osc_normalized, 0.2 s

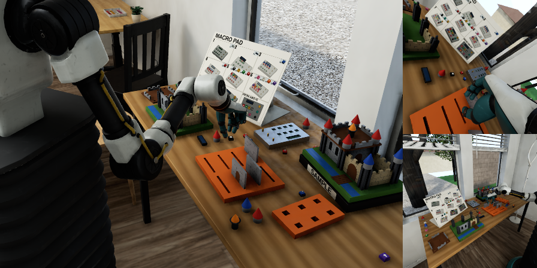R 499 -363 115, 3 -6 -100, 98 -19 4, 23, tips 15 28 124, 24 66 125, 6 65 125, -10 40 66, -21 39 59. Base. Camera -519 -740 728, 79 37 -50, 42 -91 0

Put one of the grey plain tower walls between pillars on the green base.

[-0.115, -0.175, 0.009, 0.026, 0.009, -0.225, 0.53, 0.000, 0.000, 0.000, 0.000, 0.000, 0.000, 0.000, 0.000, 0.000, 0.000, 0.000, 0.000, 0.000, 0.000, 0.000, 0.000, 0.000, 0.000]
